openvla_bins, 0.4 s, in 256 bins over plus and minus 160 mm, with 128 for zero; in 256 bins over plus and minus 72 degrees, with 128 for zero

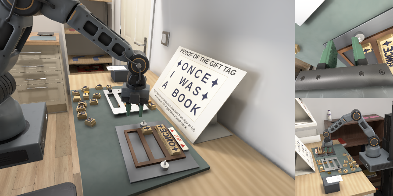R -47 50 662, -8 89 44, 100 9 0, 34. Base. Camera 421, 8 -89 -45

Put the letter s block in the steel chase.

59 87 184 123 183 156 92 128 128 128
